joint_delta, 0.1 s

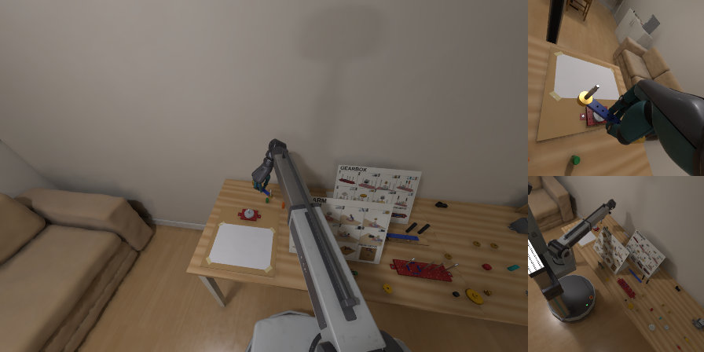R joints -18 91 258 33 -109 -119, 657 294 193, 2 2 -100, -79 61 0, 12, tips 15 33 122, 24 60 122, 6 60 123, -8 29 64, -17 31 57. Torso joints 687. Base. Camera 36 185 872, 72 11 -68, 16 -99 0

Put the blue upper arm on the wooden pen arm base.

R474478485499525497488t502518492i499493498m500491496r499500498l501500501 B500500500
